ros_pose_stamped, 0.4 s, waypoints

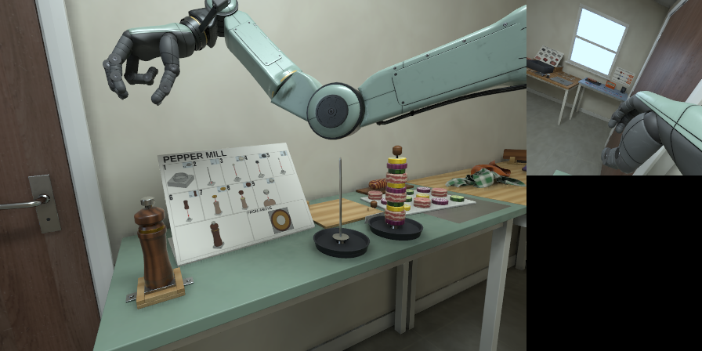R 806 119 403, 3 39 -92, 74 61 28, 40, tips 19 27 148, 31 86 150, 8 86 150, -13 48 79. Base. Camera 404 488 325, 40 -90 -19, -92 -39 -6
pose: {position: {x: 0.8058, y: 0.1193, z: 0.4031}, orientation: {x: -0.402, y: -0.894, z: -0.186, w: 0.065}}
gripper: {position: 0.0403}
thumb: {thumb_x: 0.0195, thumb_y: 0.0267, thumb_z: 0.1485}
index: {index_x: 0.0305, index_y: 0.0858, index_z: 0.1500}
middle: {middle_x: 0.0082, middle_y: 0.0862, middle_z: 0.1496}
ring: {ring_x: -0.0134, ring_y: 0.0481, ring_z: 0.0794}
base: {forward: 0.0000, left: 0.0000, turn_left: 0.000}

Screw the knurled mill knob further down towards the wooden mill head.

pose: {position: {x: 0.8102, y: 0.1281, z: 0.3123}, orientation: {x: -0.230, y: -0.970, z: -0.071, w: 0.026}}
gripper: {position: 0.0398}
thumb: {thumb_x: 0.0194, thumb_y: 0.0266, thumb_z: 0.1484}
index: {index_x: 0.0305, index_y: 0.0851, index_z: 0.1502}
middle: {middle_x: 0.0082, middle_y: 0.0853, middle_z: 0.1501}
ring: {ring_x: -0.0134, ring_y: 0.0481, ring_z: 0.0795}
